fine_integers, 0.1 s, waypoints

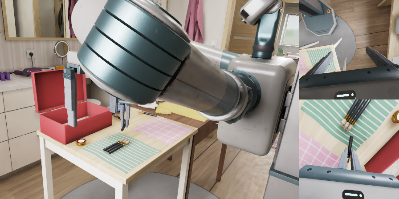R 609 36 55, 0 0 -100, 88 48 0, 12. L 338 467 303, 1 0 -100, 1 100 1, 128. Base. Camera -111 859 534, 55 -78 -30, -80 -59 7
60896,3560,5530,16024,27017,-37,1161,33783,46742,30330,165,31366,79,12800,0,0,0

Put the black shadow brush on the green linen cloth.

57642,10549,5516,19569,24566,-35,0,33840,46803,30326,160,31370,88,12800,-26,43,3
